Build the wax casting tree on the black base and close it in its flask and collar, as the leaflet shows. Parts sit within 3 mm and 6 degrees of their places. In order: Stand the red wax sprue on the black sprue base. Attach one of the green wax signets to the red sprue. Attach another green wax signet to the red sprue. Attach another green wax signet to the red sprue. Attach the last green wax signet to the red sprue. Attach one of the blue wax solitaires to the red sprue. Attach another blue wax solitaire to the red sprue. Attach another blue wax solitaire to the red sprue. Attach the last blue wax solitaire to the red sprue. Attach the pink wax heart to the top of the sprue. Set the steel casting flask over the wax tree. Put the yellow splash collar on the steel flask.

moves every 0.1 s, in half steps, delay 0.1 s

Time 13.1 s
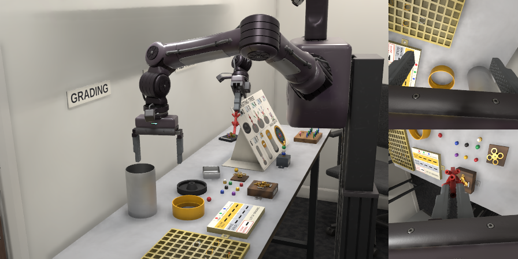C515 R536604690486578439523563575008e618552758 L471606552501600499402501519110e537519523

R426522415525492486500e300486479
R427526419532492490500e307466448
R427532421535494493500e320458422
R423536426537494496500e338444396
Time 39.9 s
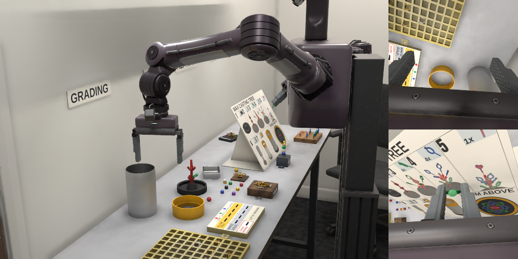C515 R585616780427565480533560573021e666554724 L471606552501600499402501519110e537519523

R423438412464492494500e486512521 Le499504498
R424440410467492493500e483498522
R424444408469494491500e487496523
R425446406474496490500e483510522
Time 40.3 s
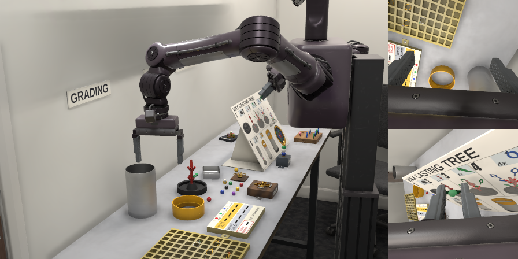C515 R567603760432561460533575557021e664556728 L471606552501600499402501519110e537520523

R427452405478496490500e478528527
R428458403480498488500e473532530
R426466400484500489500e469530537
R424474400491500489500e461524537
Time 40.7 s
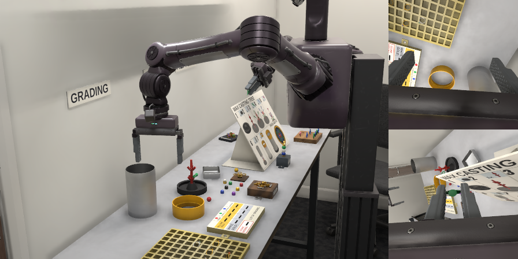C515 R550593739438559449539580545021e659560733 L471606552501600499402501519110e537520523

R424484400495502488500e453514543
R424496402499504489500e442502552
R422508401503506488500e428492557
R423522404506506487500
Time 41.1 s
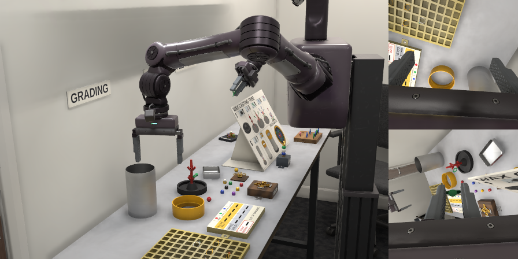C515 R533591717443564448547577543021e649563743 L471606552501600499402501519110e537520523

R425536406508506486500
R427548413513506483500
R428558417516506480500
R431568422515506477500
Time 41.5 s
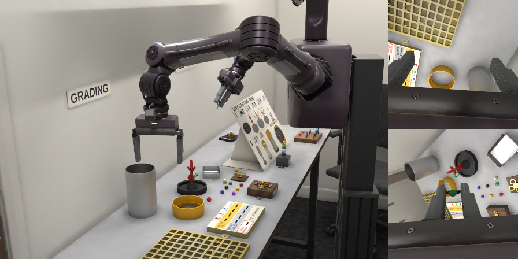C515 R516600697450574456558567546021e624556756 L471606552501600499402501519110e537520523

R433576427516504473500
R436584432515502469500e305470470
R439586435514502466500
R444588441515500463500
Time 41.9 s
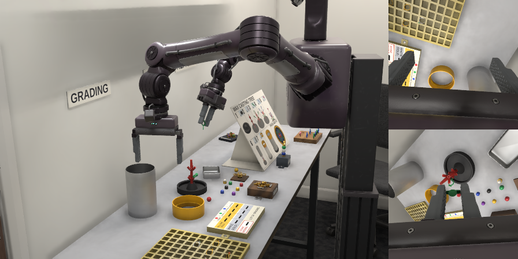C515 R503615683464586464570550551021e583548757 L471606552501600499402501519110e537520523

R450592442511498460500
R453594445508498457500
R458594449506498456500e378520372
R467580455505496462500
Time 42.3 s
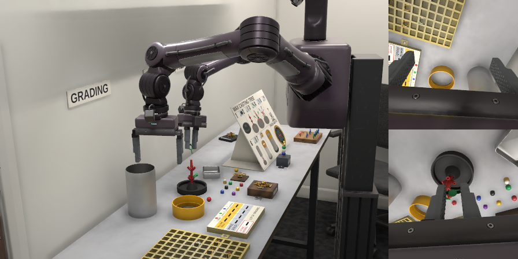C515 R489638668498596472582518555021e549550737 L471606552501600499402501519110e538520522

R479564465504498472500
R495546474500500484500
R506526485500500494500
R507510496501500498500
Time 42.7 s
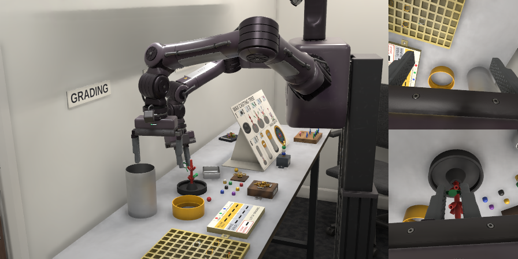C515 R485651660517595474583500556021e534555715 L471606551501600500402501519110e538520522

R504502501
hold
hold
hold
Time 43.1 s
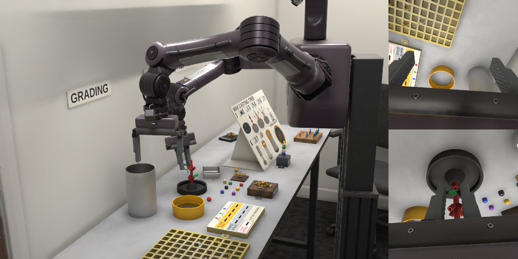C515 R486652660518595475583500556021e533556714 L471606552501600499402501519110e538520522

hold
R505498504
R505498505
hold
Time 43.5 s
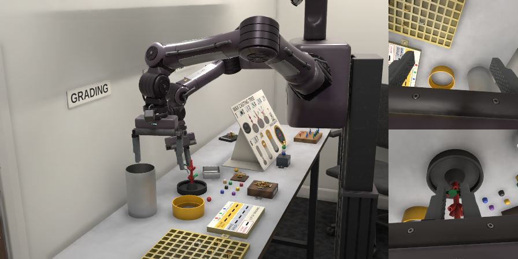C515 R486652660518595475583500556021e533556714 L471606552501600499402501519110e538520522

hold
hold
R506500500501500502500
R508504500501500504500
R509506498501502504500
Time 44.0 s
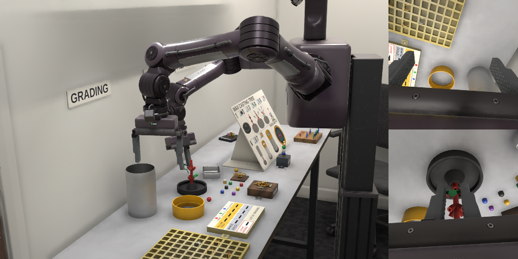C515 R486652660517595475583500556021e533556714 L471606552501600499402501519110e538520522

R509506498
R507506498499500502500
R507508496
R507508496
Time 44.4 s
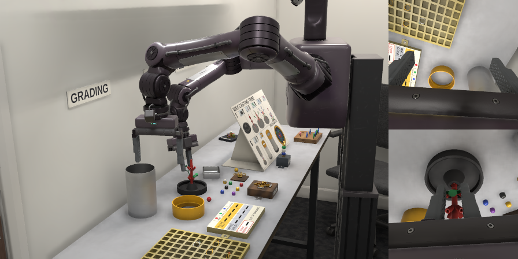C515 R487654660515596475583502556021e534557716 L471606552501600499402501519110e538520522

R505506495500500500507
R505504497
hold
hold
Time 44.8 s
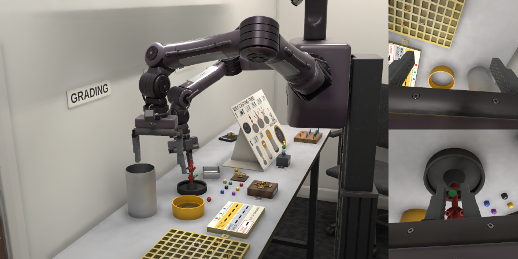C515 R488656658515596475583502556021e534558715 L471606552501600499402501519110e538520522

hold
hold
R500480506
R499462512499500502500
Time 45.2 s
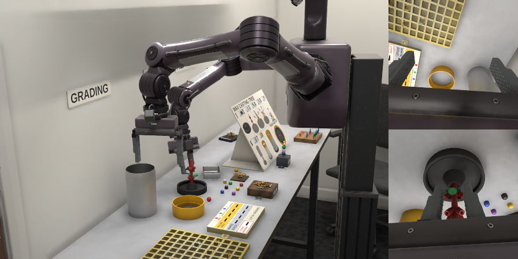C515 R488655658515596475583502556028e534558715 L471606552501600499402501519110e538520522

R495446524498500508500
R496436536496500515496
R498422558493500525500
R505414576491498531500e573458593
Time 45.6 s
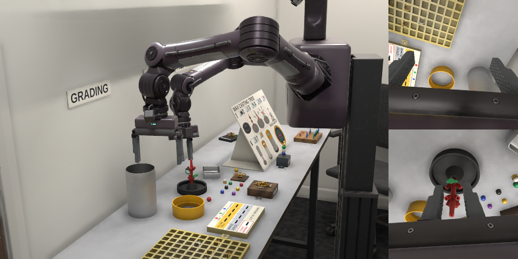C515 R486643665506596473582510556028e538553723 L471606552501600500402501519110e538520522

R512412584490498535500
R517412588492498537500
R523416588492498537500
R529420589492498537500
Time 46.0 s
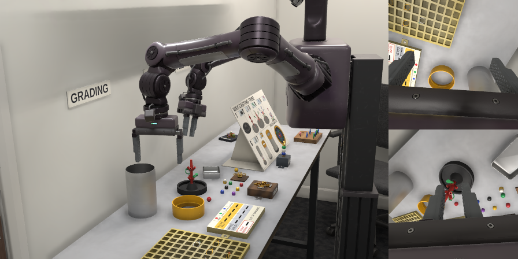C515 R488623683481592467575536555024e559545746 L471606552501600499402501519110e538520522

R537424591494498538500
R542426593496498536500
R550432595497498534500
R555438592498498535500
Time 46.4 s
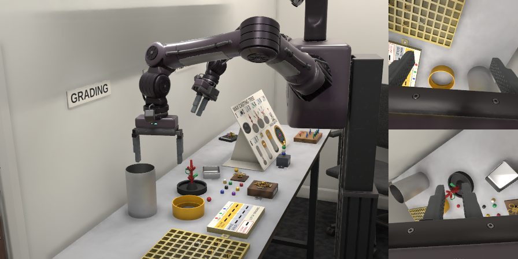C515 R497606704456582463561558555024e592548759 L471606552501600499402501519110e538520522

R561444592501498534500
R570452592502498530500
R576458592505498526500e620546459
R580464591506500524500e605548451
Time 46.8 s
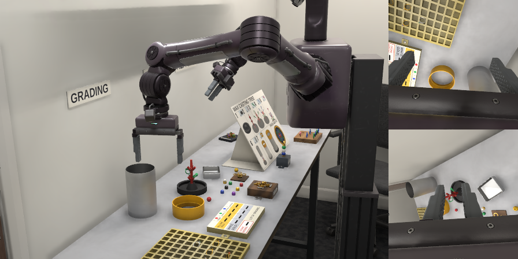C515 R511595724438569463544570557024e625557756 L471606552501600499402501519110e537520523

R583474588509500521500e590540446
R590482588512500518500e578530445
R595490585513498514500e567518446
R598498582514498510500e556510449
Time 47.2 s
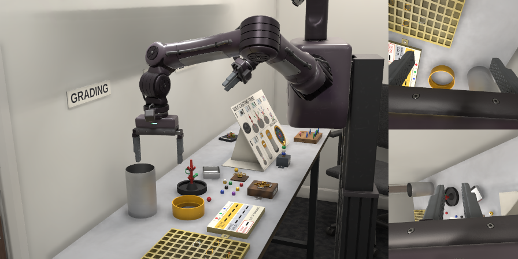C515 R530589744428561467532571562024e647566744 L471606552501600499402501519110e537520523

R600504580515500506500
R602512579516500502500
R604522575519500499500
R603528571520500495500e535452464
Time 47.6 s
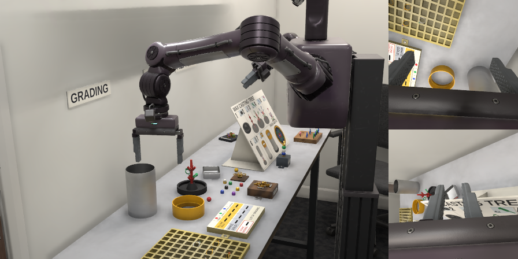C515 R552591762425561474529565570024e659566732 L471606552501600499402501519110e537520523

R606534567519500491500e529442471
R606538565518500486500e518446480
R607544563519500483500e510454486
R605550561518498480500
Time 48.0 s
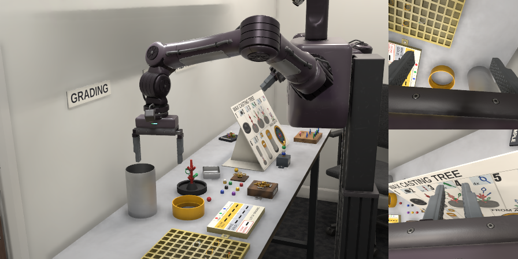C515 R576599777430570484533551579024e666555725 L471606552501600499402501519110e537520523

R607556557517498478500
R607558555517498476500
R606562553516498471500
R606566551513498468500e481476522
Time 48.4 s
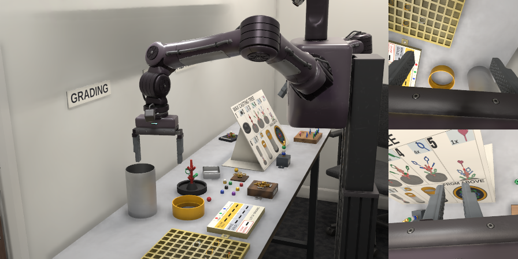C515 R599612790444582493539534585024e665545724 L471606552501600499402501519110e537520523

R603570548511498468500
R603574546509498467500
R602576543508496465500
R599580540506496464500
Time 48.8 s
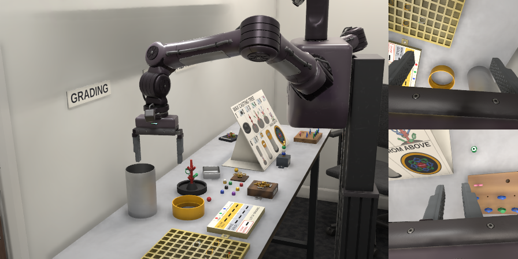C515 R622628801466594498544518588024e661540730 L471606552501600499402501519110e537520523

R595584537503498466500
R590584534503498468500
R575578527502498471500e461534541
R557570520500498477500e462538537
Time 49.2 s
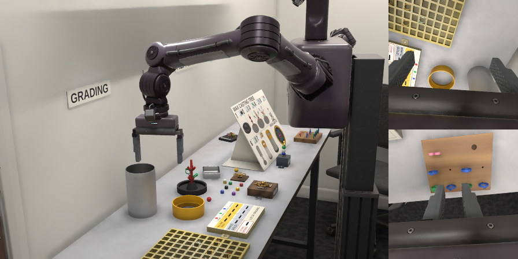C515 R643646809490600499544505590024e652542740 L471606552501600499402501519110e537520523

R531554509500498485500e472530525
R510536503502500492500
R501518498
hold
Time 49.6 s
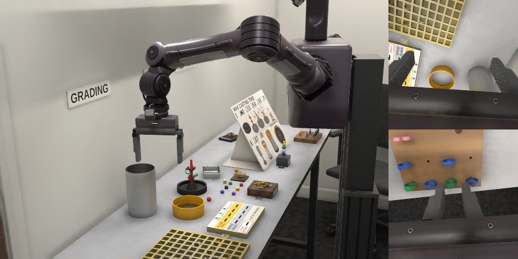C515 R649657811500600500544500590024e646549746 L471606552501600499402501519110e537520523

hold
hold
hold
hold
hold
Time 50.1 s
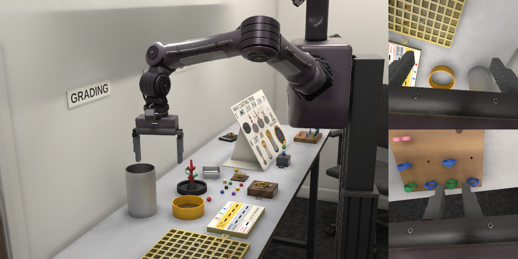C515 R649657811500600500544500590024e646549746 L471606552501600499402501519110e537520523

R499498496
hold
hold
hold
R501512498
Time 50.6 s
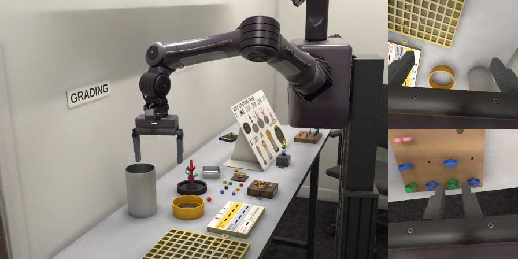C515 R649657811500600500544500590024e646549745 L471606552501600499402501519110e537520523

R499526496
R499530498
R502526499
R502514499
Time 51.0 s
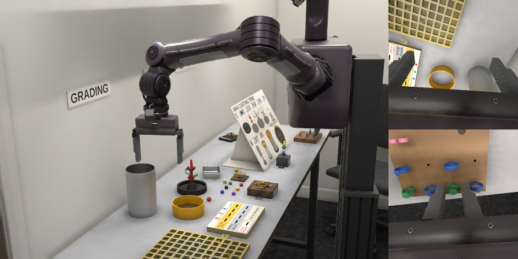C515 R648661811500600500544500590024e645551746 L471606552501600499402501519110e537520523

hold
R501498498
R501498496500500500496
hold
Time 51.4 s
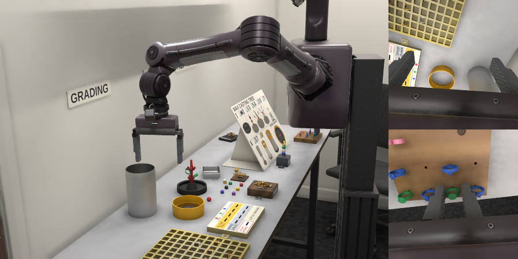C515 R648664811500600500544500590024e644552747 L471606552501600499402501519110e537520523

hold
hold
hold
hold
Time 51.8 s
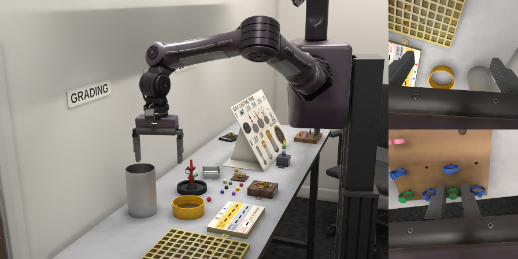C515 R648664811500600500544500590021e644552747 L471606552501600499402501519110e537520523

hold
hold
hold
R501484498
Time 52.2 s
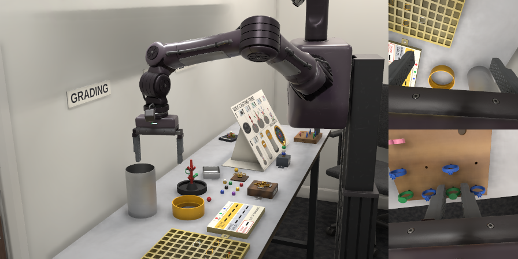C515 R648664811500600500544500590021e644552747 L471606552501600499402501519110e537520523

R501468498
R503458497499498502500
R500452494496496505500
R491438479491494510500e512472489
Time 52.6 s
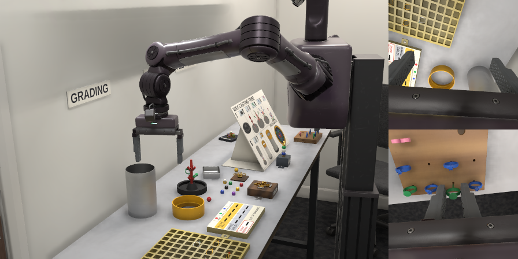C515 R648658811500600500543501590021e646549746 L471606552501600499402501519110e537520523

R483426456485492515500e520466481
R469428425482486520500
R458440397479484523500
R452452383476482525500
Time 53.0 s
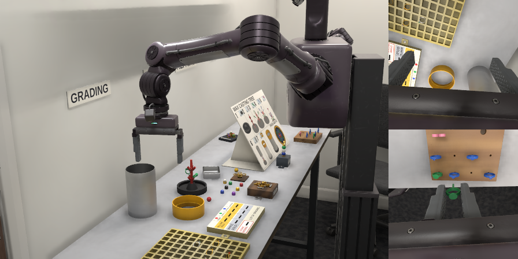C515 R644644802490599490536513592021e651541741 L471606552501600499402501519110e537520523

R447462379474482526500e530476461
R443472378472480525500e524484467
R441478379472480525500e514474473
R439482377472480525500
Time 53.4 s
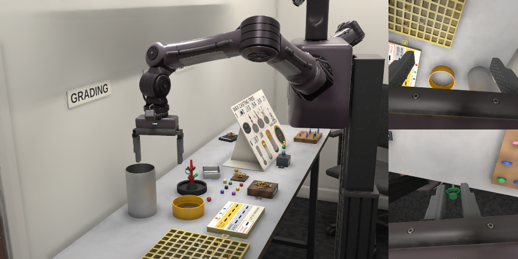C515 R634636779477593473522532592021e658534731 L471606552501600499402501519110e537520523

R439484377473480523500
R439486379473480523500
R438488381473480522500e501496496
R436490382476480518500e501498498
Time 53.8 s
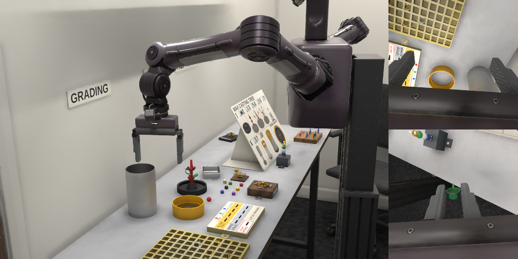C515 R619632750467579448497554584021e660531727 L471606552501600499402501519110e537520523

R433492383479480517500e504512499
R430494387479480515500e504526507
R430498389480480513500e502534515
R428500393485480510500e496540520
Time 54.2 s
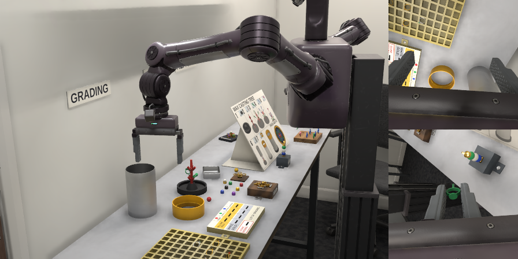C515 R604630725467565431478566572021e661533727 L471606552501600499402501519110e537520523

R425500396487482509500e493544525
R422502399492482508500e484548535
R419506402496484507500e475552543
R416508406500486506500e459554551
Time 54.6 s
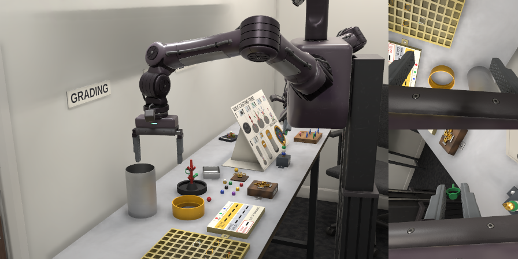C515 R587631702474555421463570561021e659542733 L471606552501600499402501519110e537520523

R413510409504488507500e439550560
R409512416508490508500e420546569
R405516423512492510500
R400518428518494511500
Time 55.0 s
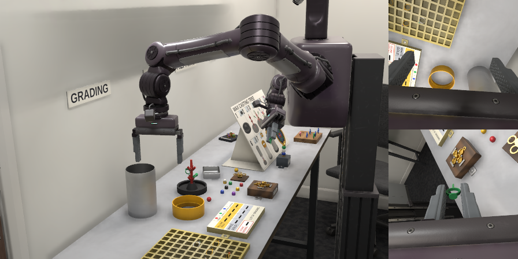C515 R567633682480556420453567558021e646553746 L471606552501600499402501519110e537519523

R396520433523496513500
R392522440526500518500
R386524447529504521500e332512519 Le499500502
R381526458531506523500e340520499
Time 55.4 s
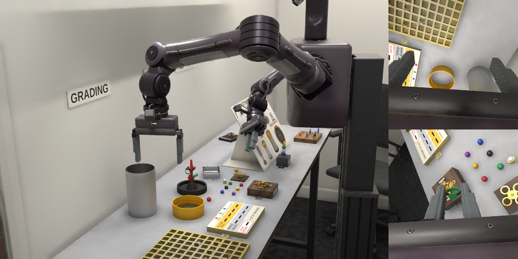C515 R544637667477566428445552565021e612556759 L471606552501600499402501519110e537520523

R381528464532506526500e347518482
R377528480536508529500
R379530489536510529500
R395530497528510525500
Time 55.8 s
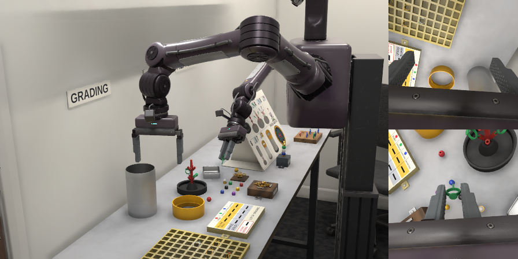C515 R518644659462576447441524577021e579560756 L471606552501600499402501519110e537520523

R416530501523508521500
R448528502515506515500
R473520499506502508500
R490512499
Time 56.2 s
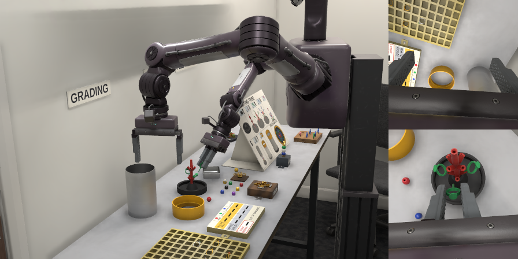C515 R499650658448577463443502582021e564564748 L471606552501600499402501519110e538520522

hold
hold
hold
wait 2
R503498505
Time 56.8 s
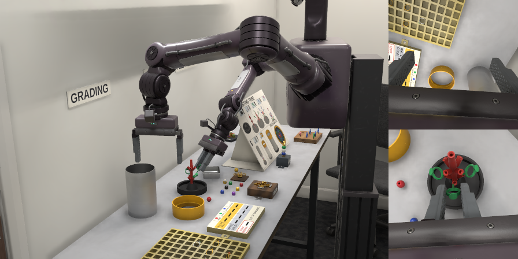C515 R498652657447576463443500582021e562565747 L471606552501600499402501519110e537520523

R505498505
hold
hold
R502500501
R502500501500502500500
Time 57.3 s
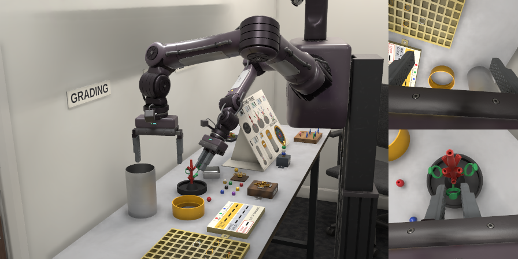C515 R498652658447576463443500582021e563565747 L471606552501600499402501519110e537520523

R500502500499502502500
R499504498499502504500
R498504499499504504500e491502493
R496506499499502504500
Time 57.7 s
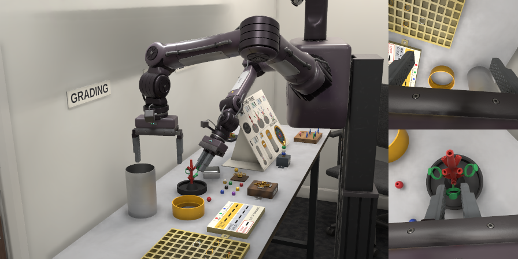C515 R497652658446576464444500583021e563566747 L471606552501600499402501519110e537520523

R495506496
R497508495
R495506496
R497506497499500502507
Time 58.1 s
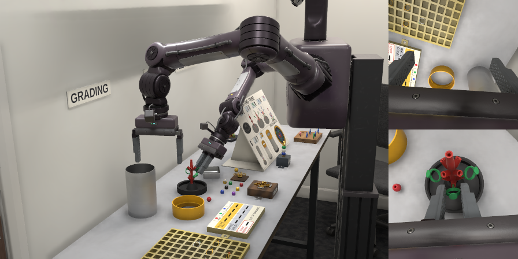C515 R496654657444575464445499584021e561566746 L471606552501600499402501519110e537520523

R498504499
R502502501
hold
hold
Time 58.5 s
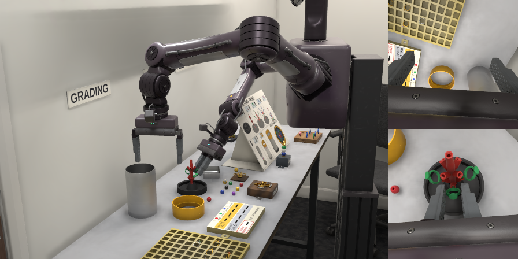C515 R495655656444574464445499584021e560567745 L471606552501600499402501519110e537520523

hold
hold
hold
R512484508
R525470513498500499500
